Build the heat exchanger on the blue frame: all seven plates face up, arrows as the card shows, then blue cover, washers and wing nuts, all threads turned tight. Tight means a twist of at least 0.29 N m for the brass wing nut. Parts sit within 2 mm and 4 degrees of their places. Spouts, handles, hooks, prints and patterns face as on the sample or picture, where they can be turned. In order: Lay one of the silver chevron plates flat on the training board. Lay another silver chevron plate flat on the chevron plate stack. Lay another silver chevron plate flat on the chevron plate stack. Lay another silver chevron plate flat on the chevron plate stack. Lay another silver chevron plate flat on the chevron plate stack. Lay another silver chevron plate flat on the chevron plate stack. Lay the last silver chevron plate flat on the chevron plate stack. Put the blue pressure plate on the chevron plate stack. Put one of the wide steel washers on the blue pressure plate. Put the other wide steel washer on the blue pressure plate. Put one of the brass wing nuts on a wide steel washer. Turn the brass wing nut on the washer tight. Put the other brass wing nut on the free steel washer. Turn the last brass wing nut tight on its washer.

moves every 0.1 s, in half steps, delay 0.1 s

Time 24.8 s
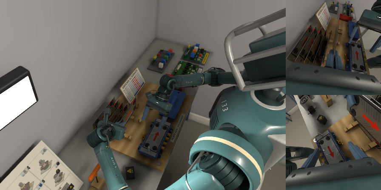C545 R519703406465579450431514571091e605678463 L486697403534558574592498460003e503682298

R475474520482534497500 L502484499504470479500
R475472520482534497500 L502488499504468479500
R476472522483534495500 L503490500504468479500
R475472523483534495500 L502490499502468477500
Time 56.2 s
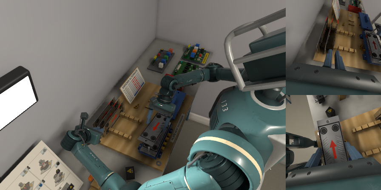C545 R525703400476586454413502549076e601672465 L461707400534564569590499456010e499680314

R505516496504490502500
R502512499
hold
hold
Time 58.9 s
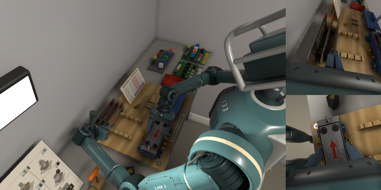C545 R526716400479588458410499544076e601675463 L466717412534564569590499456003e501682322

R500502500500500500515
hold
hold
hold
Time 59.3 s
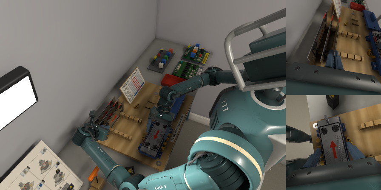C545 R526717400479588458410499543087e601676463 L466717412534564569590499456003e501682322

R500494500 L500498500
R500466500 L500486500
R498438501500500503500 L500468500
R487438513503494513500 L500440500e493494495
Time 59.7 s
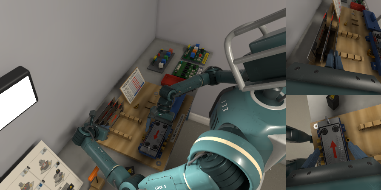C545 R526714400479588457410500543091e601675463 L466717411534565568590499456003e501682322

R475450523506488523500 L502420499502498499500e491490495
R467456529507484531500 L506420495499496493500
R464454532506482533500 L515432490497494484500
R464454532506482533500 L524454485495490475500
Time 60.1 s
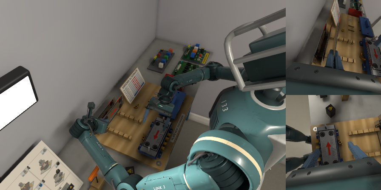C545 R521702404469585459408484536091e601670467 L466702411534565568591497458003e499680320

R461454532506484533500 L529472482493486469500
R456456528508484535500 L534484478494484467500
R453458528506482536500 L532486476492484465500
R451460525508482535500 L534488475492484465500
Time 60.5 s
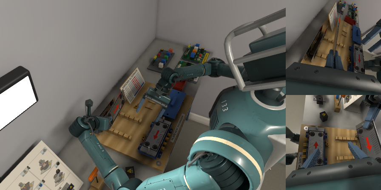C545 R513693411453578458412459523091e603667469 L472695407540561569592477468003e500681316

R448462524506484533500 L534488478492484465500
R443466518506484533500 L534488478492484465500
R443474515506486529500 L534486478492484465500
R464484509504492517500 L532486476492484465500e519518479
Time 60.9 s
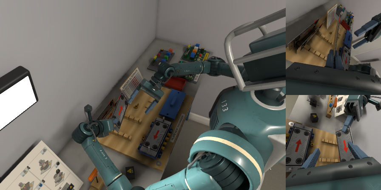C545 R501684416440566455423437509091e602666470 L480692402546555570586452482003e503684311

L531488478491486466500e520518481
R500500500 L527488483493488472500
L518492488496490480500
R500502500500500500500 L511496494498496488500
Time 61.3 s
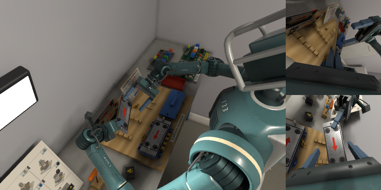C545 R497682417437562454428431505091e600666469 L486690397550549572573432495003e506687306

hold
L500498500502500499500
hold
L500498500
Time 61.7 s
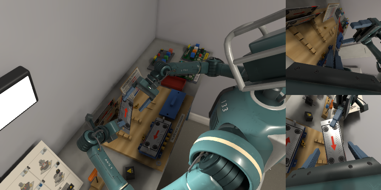C545 R497683417437562454428431505091e600666469 L487689397551547572569428497003e507688305

hold
hold
R502500499
hold
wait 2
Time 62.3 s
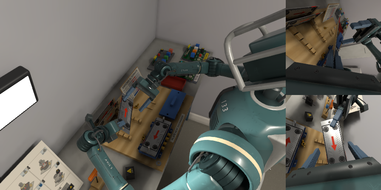C545 R497683417437562454428431505091e600666469 L487689397551547572569428497003e507688305

R484518490500500503500
R468534477498500504500
R466534474
R472526479
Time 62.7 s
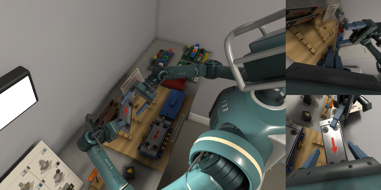C545 R492687414436561453429430506091e598668466 L487689397551547572569428497003e507688305

R486516489
hold
hold
R500498500500500500460
R500498500500500500460
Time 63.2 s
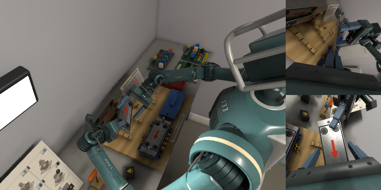C545 R490690412436561453429430506091e594670464 L487689397551547572569428497003e507688305

R500498500500500500460
R500500500500500500460
R500500500500500500490
R500500500500500500490
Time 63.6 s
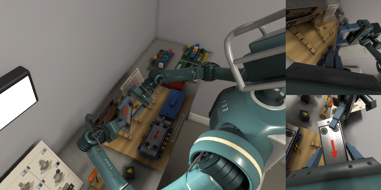C545 R489690412436561453429430506076e594670464 L487689397551547572569428497003e507688305

R500500500500500500490
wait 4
L500500500501500502510
L500500500501500502507
L500500500500500500500
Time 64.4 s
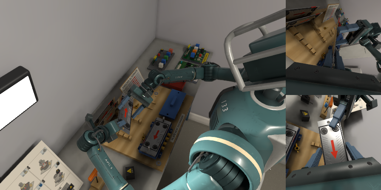C545 R489690412436561453429430506076e594670464 L487689397551547572570428497013e507688305

hold
L488488482
L466468448
R515500496498504494500 L454464437501502502500
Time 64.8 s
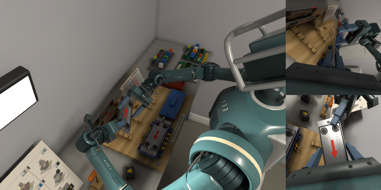C545 R489690412436561453429430506076e594670464 L485687394551547572570428497010e507687304

R538504493495510481500 L459480456502504509500
R555508489494514471500 L462502482504508517500
R563506485494516467500 L460520499507512525500
R565508485492516465500 L458532508508516529500
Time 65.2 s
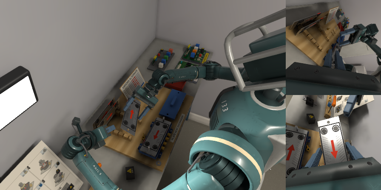C545 R498691410442569456420442514076e596669465 L476685386550549571576435492010e503682300

R566510483492516465500 L457536514506516533500
R563514482492516465500 L458536518508516535500
R562520481492516465500 L458538521508516535500
R558526479491516466500e506512495 L458540524508516535500
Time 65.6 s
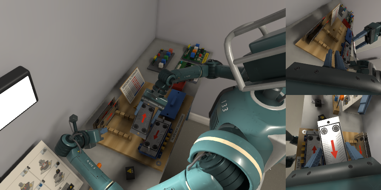C545 R512694406457580458410466528076e598668467 L467692389546557569587456478010e499680305

R554532477491514466500e505516491 L461538529508516535500
R549538478492514465500 L465538536509516536500
R544542478494514467500 L468538544511516535500
R532538482495512475500 L470536542508514532500
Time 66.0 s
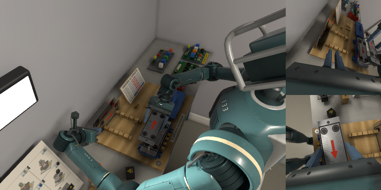C545 R523702401473586457409492540076e600671466 L459701396538563568592481465010e497677313

R514524491 L476530537506512529500
R504512499 L483520527505510522500
L492508512
R500500500
